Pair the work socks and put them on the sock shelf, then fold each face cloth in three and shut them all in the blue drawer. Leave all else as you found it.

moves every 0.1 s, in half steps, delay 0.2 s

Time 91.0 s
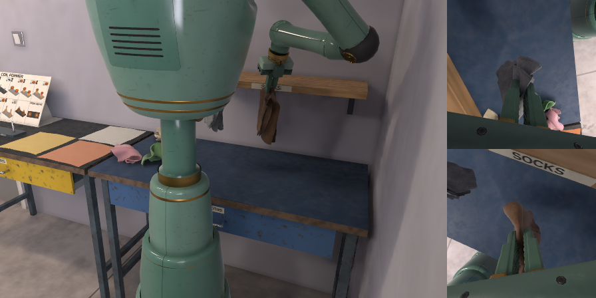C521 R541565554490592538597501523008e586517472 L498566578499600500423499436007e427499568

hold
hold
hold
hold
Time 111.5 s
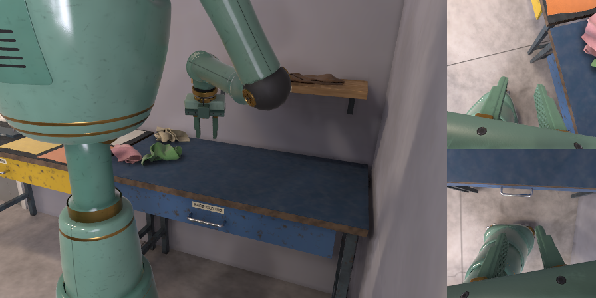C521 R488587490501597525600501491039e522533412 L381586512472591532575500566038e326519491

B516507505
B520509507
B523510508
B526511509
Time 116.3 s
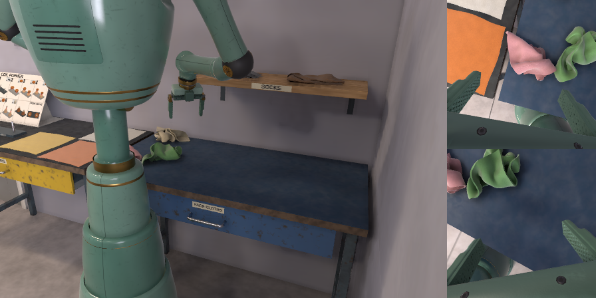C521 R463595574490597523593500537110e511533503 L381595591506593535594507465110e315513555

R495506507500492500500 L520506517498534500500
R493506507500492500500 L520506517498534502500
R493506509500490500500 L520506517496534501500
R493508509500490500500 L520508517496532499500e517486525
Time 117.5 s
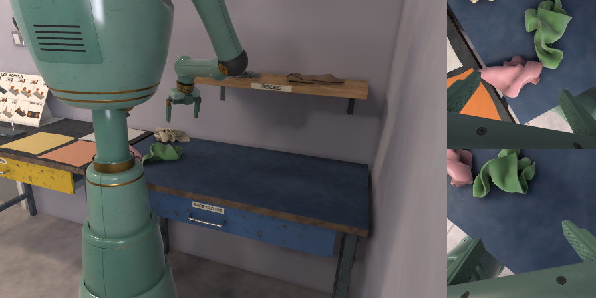C521 R458600580486597521584500555110e507533510 L394601603524596515542504409110e327508569

R491506509500492500500 L518506517498532500500
R493506507500492500500 L518506517498532500500
R493506507500492502500 L516508514498534502500
R493508509500492500500 L516508514498534502500
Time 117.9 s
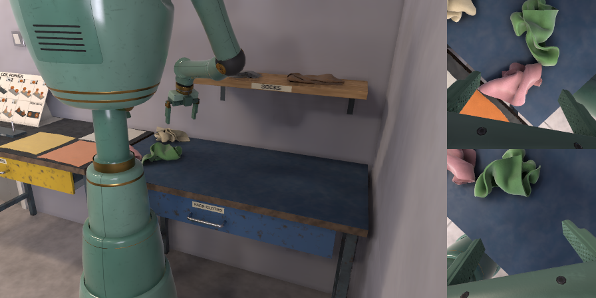C521 R457602582485597520580500560110e505533513 L398603607526596507517502402110e334507572

R495506509500492500500 L518506517498534502500
R497506510500492500500 L516504514498532502500
R497504506 L509502507500520502500
L502500500500506500500
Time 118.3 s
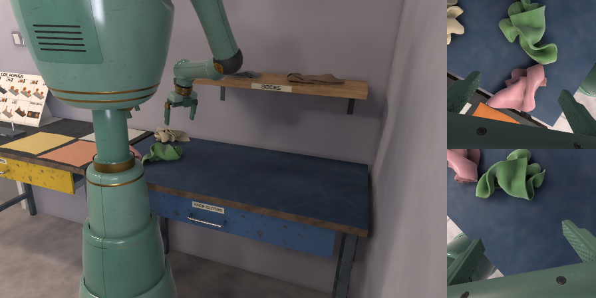C521 R455604584483597519576500565110e504532516 L402605611526596499495500400110e343509574

hold
hold
L500500500
hold
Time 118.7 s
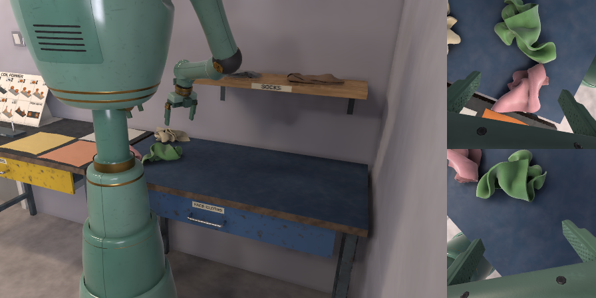C521 R455605585483597518574501567110e503532517 L404605612526597495482499402110e346510574

hold
R500500500
hold
hold
hold
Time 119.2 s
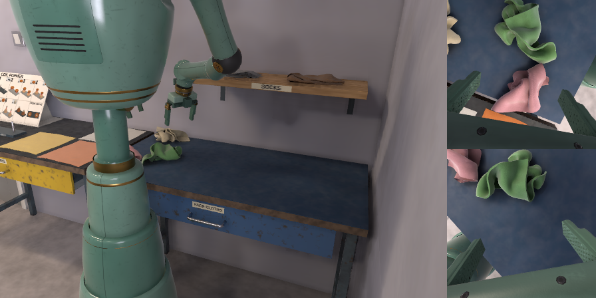C521 R455605585483597518574500567110e503532517 L404605612526597495483499402110e346510574

hold
L500498500
R500498498e506506501 Le497498506
Re508510499
R500498500500498500500e508514499 Le489506506
Re508516501 Le487506506
Re508520499 Le487508506
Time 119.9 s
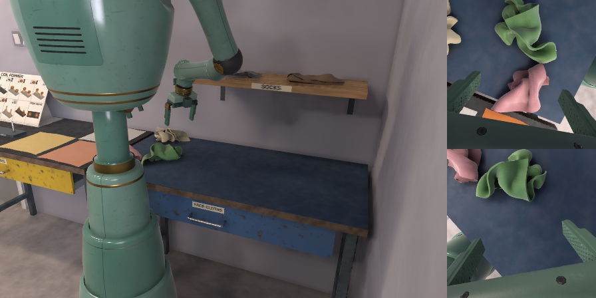C521 R455605585483597518574500567110e504533517 L404605612525597495483499402110e345510575

Re508522499 Le485510506
Re510526501 Le483512508
Re512528502 L500498500e483514508
Re512530502 Le483516508
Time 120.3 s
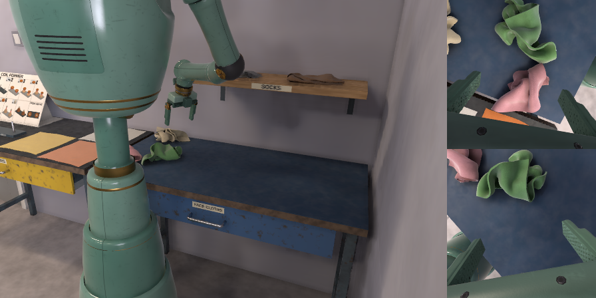C521 R455605585483597518574500567110e505538517 L404605612525597495483499402110e343512576

R500498500e512532504 Le482514510
Re511534506 L500498498e482516510
Re511534506 Le483518508
Re511532508 Le485518508
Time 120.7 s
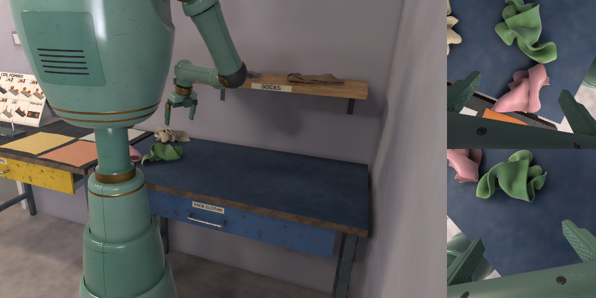C521 R455604585483597518574500567110e508544517 L404605612525597495483500402110e339515578

Re511532508 Le485518508
Re509532507 Le485518508
Re509532509 Le487518506
Re508530511 Le487518506
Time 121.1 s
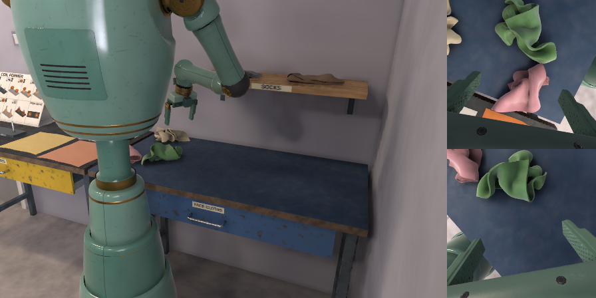C521 R455604585483597518574500567110e510552519 L404605612525597495483500401110e335519580

Re508530511 Le489518506
Re508530511 Le489518506
Re508530513 Le489518506
Re510530516 Le489518506
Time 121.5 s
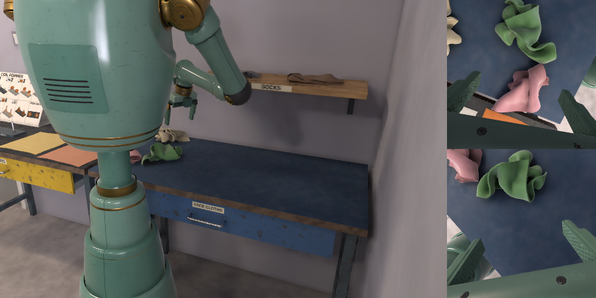C521 R455604585483597518574500567110e512559521 L404605612526597495483500401110e332523581

Re510530518 Le489520506
Re510530518 Le489520506
R500500500e509528520 Le491520507
Re509526520 Le491520507
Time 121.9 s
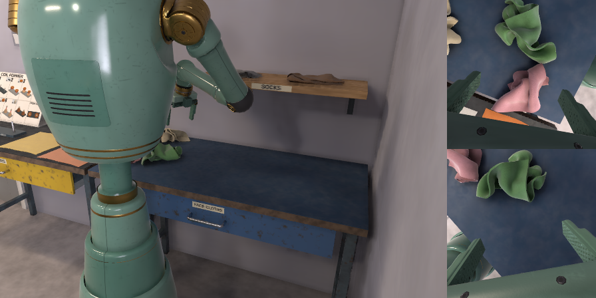C521 R455604585483597519574500567110e514565524 L404605612526597495483500401110e329527583

Re508522517 Le493516507
Re506518515 L500502498e495512505
Re506514513 Le497512504
R500502498e505510509 Le497510504
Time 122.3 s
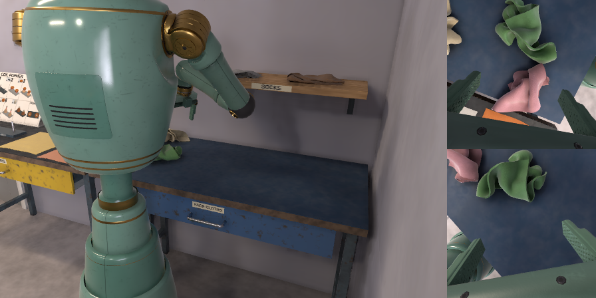C521 R455604585483597518574500567110e516571528 L404605612526597495483500401110e327531584

Re503508507 Le498508502
hold
Re501506504 Le500506502
L500500500
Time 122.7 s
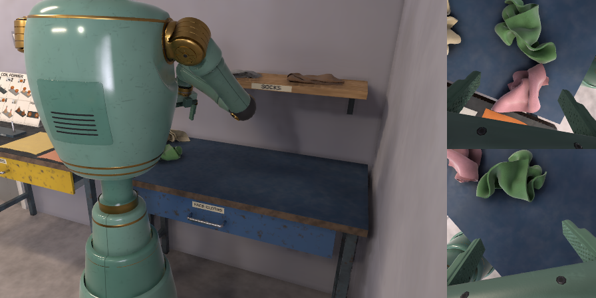C521 R455605585483597518574501567110e517573530 L404605612526597495483499402110e326533585

hold
hold
hold
R498522516500510500460
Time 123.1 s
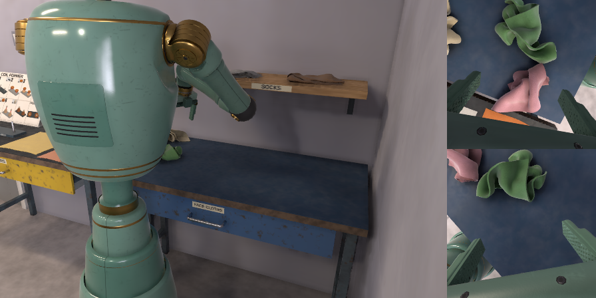C521 R455605585483597518574500567110e518574531 L404605612525597495483499402110e326534585

R497542534500522500460
R498546540500524500460
R498542540502524500474
R499542538502524500500
